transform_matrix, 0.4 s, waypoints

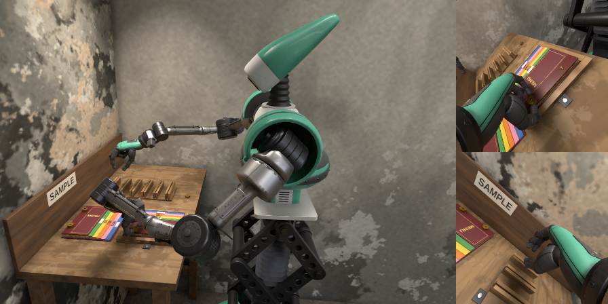R 606 -181 998, 33 6 -94, 93 17 34, 21, tips 15 29 125, 24 65 125, 6 65 125, -10 40 66, -21 39 60. L 457 86 888, 0 1 -100, 29 96 1, 13, tips 18 -28 107, 18 -65 108, 6 -45 63, -10 -42 56, -22 -41 51. Base. Camera 144 908 1500, 2 -94 -35, -100 -4 6
right matrix: -0.183 0.925 0.332 0.606 0.983 0.172 0.062 -0.181 0.000 0.338 -0.941 0.998; gripper: 0.021; thumb: 0.015 0.029 0.125; index: 0.024 0.065 0.125; middle: 0.006 0.065 0.125; ring: -0.010 0.040 0.066; little: -0.021 0.039 0.060
left matrix: -0.956 0.293 -0.002 0.457 0.292 0.956 0.007 0.086 0.004 0.006 -1.000 0.888; gripper: 0.013; thumb: 0.018 -0.028 0.107; index: 0.018 -0.065 0.108; middle: 0.006 -0.045 0.063; ring: -0.010 -0.042 0.056; little: -0.022 -0.041 0.051
base: 0.000 0.000 0.000

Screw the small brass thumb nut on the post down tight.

right matrix: -0.183 0.925 0.333 0.606 0.983 0.172 0.062 -0.181 0.000 0.338 -0.941 0.998; gripper: 0.022
left matrix: -0.821 -0.572 0.000 0.457 -0.572 0.821 0.001 0.088 -0.001 0.001 -1.000 0.888; gripper: 0.012; thumb: 0.018 -0.027 0.106; middle: 0.006 -0.043 0.072; ring: -0.010 -0.040 0.062; little: -0.021 -0.039 0.058
